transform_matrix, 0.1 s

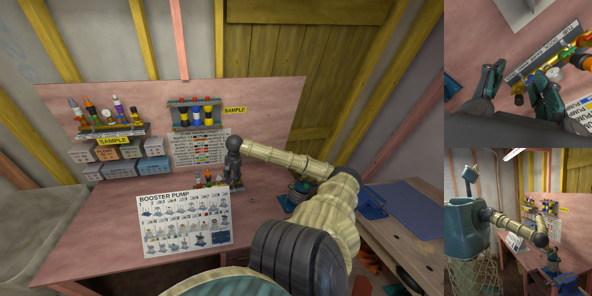R 454 -558 191, 0 1 -100, 100 -5 0, 56. Base. Head -49 35. Camera 108 -68 821, 53 -62 -58, -76 -65 0
matrix: 0.052 0.999 0.001 0.454 0.999 -0.052 0.009 -0.558 0.009 0.001 -1.000 0.191; gripper: 0.056
base: 0.000 0.000 0.000
head: -0.859 0.618

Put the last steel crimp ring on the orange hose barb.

matrix: 0.390 0.921 -0.011 0.411 0.921 -0.390 0.000 -0.584 -0.004 -0.010 -1.000 0.161
base: 0.000 0.000 0.001
head: -0.858 0.619
